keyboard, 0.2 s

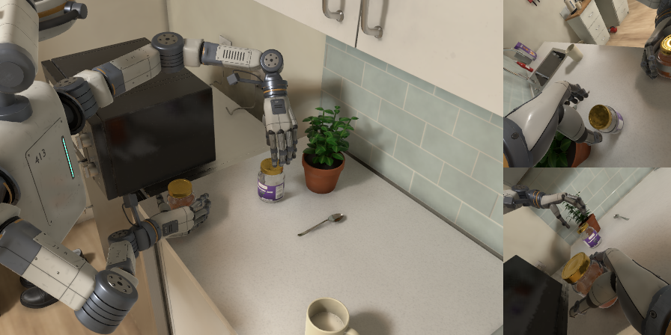R -175 803 947, 1 20 98, 100 1 -1, 96, tips 16 -13 123, 21 106 124, 4 107 125, -13 106 122, -28 104 102. L 56 709 1022, 1 100 -1, -17 1 99, 80, tips 15 1 124, 20 -94 126, 4 -94 125, -12 -94 122, -27 -93 108. Camera 857, 0 60 80, 100 0 0

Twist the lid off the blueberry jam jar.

R> s4 L> f6 x3 thumb 0 -5 1 index 0 2 0 middle 0 2 0 ring 0 2 0 little -1 2 1
